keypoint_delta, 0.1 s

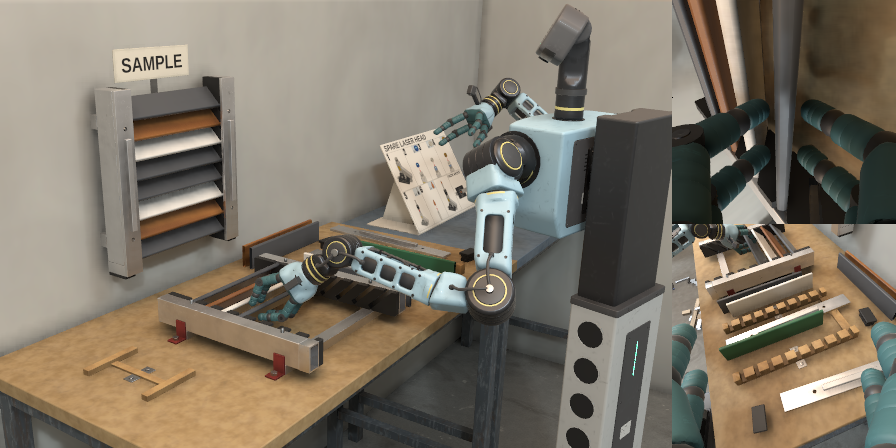R 334 372 2037, -68 48 -56, -57 13 81, 112, tips 19 -66 131, 19 66 131, -19 66 131, -19 -66 131. L -147 635 1473, -76 63 18, 55 76 -36, 20, tips 19 19 130, 19 -17 131, -19 -18 131, -19 18 131. Base. Camera 694, 0 29 96, 100 -1 0

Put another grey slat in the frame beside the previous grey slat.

R501500500499500500499500500 L504495497503503498498496502t500500500i500499500m500499500r500501500
